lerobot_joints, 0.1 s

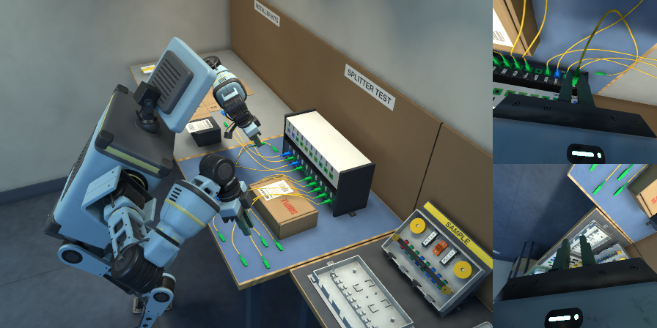R joints 157 75 -85 115 -85 107 -125, 449 -417 271, 37 -10 -92, 29 96 1, 19. L joints 147 33 -96 114 -96 93 -81, 525 148 163, 42 16 -89, -35 94 1, 11. Torso joints 302. Base. Camera 391 -1278 1149, 5 79 -61, 100 -6 0
{"right_j1.pos": 157.3, "right_j2.pos": 75.5, "right_j3.pos": -84.8, "right_j4.pos": 114.8, "right_j5.pos": -85.0, "right_j6.pos": 107.4, "right_j7.pos": -124.7, "right_grip.pos": 18, "left_j1.pos": 146.6, "left_j2.pos": 33.4, "left_j3.pos": -96.0, "left_j4.pos": 114.1, "left_j5.pos": -96.2, "left_j6.pos": 93.4, "left_j7.pos": -80.6, "left_grip.pos": 10, "t1.pos": 302.0, "forward.pos": 0.0, "left.pos": 0.0, "turn_left.pos": 0.0}

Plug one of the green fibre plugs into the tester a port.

{"right_j1.pos": 157.3, "right_j2.pos": 75.5, "right_j3.pos": -84.7, "right_j4.pos": 114.7, "right_j5.pos": -84.9, "right_j6.pos": 107.5, "right_j7.pos": -124.7, "right_grip.pos": 18, "left_j1.pos": 144.6, "left_j2.pos": 25.8, "left_j3.pos": -96.9, "left_j4.pos": 104.7, "left_j5.pos": -98.4, "left_j6.pos": 90.9, "left_j7.pos": -82.8, "left_grip.pos": 0, "t1.pos": 301.3, "forward.pos": 0.0, "left.pos": -0.2, "turn_left.pos": 0.0}
